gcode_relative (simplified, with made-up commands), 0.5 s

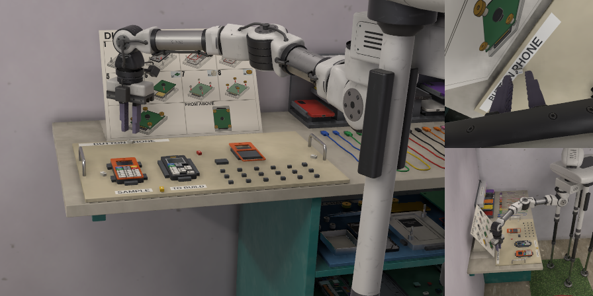R 927 60 52, 0 0 -100, -93 -37 0, 21. Base. Camera -525 1120 633, 68 -65 -33, -68 -73 3

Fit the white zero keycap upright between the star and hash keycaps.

G91 G1 X0.1 Y-0.8 Z-20.7 A0.0 B0.1 C-0.5 S21.2
